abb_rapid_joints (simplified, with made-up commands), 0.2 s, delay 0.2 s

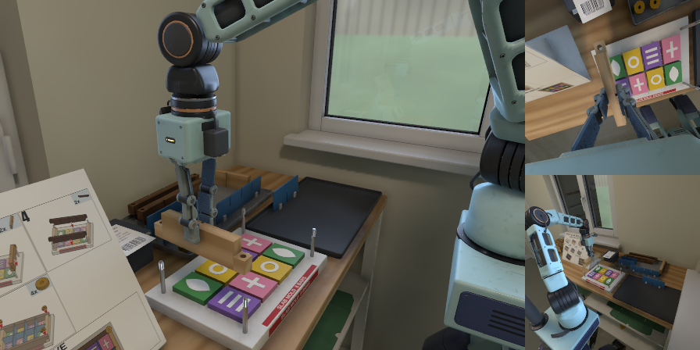R joints -66 35 -49 94 28 64 14, 467 260 954, 0 0 -100, -8 -100 0, 19. Torso joints 302. Base. Camera 128 668 1237, 45 -82 -35, -87 -49 2
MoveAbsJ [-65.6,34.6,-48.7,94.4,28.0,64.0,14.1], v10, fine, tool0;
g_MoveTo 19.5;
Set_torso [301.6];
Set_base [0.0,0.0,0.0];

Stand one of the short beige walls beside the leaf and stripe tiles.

MoveAbsJ [-66.6,35.7,-46.2,95.9,28.8,61.1,13.0], v50, fine, tool0;
g_MoveTo 10.7;
